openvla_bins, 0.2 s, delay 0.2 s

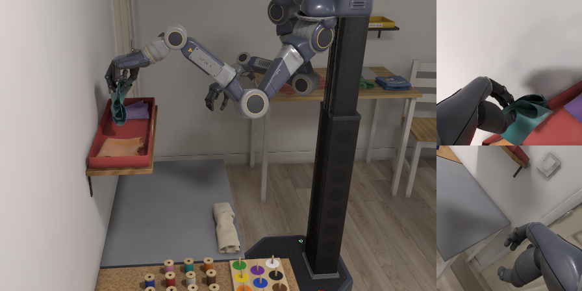R -6 -167 2001, -18 92 35, -85 3 -53, 39, tips 15 20 124, 24 74 125, 6 74 125, -10 41 66, -22 39 59. L -300 -174 1381, -34 85 39, 94 27 23, 2, tips 16 -41 122, 23 -58 124, 6 -57 124, -10 -43 56, -22 -42 51. Base. Camera 942, 0 -90 -44

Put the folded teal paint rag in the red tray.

128 128 128 128 128 128 105 128 128 128 128 128 128 128 128 128 128 128 128 128 128 128 122 137 132 129 125 134 0 128 128 128 128 128 128 128 128 128 128 128 128 128 128 128 128 128 128
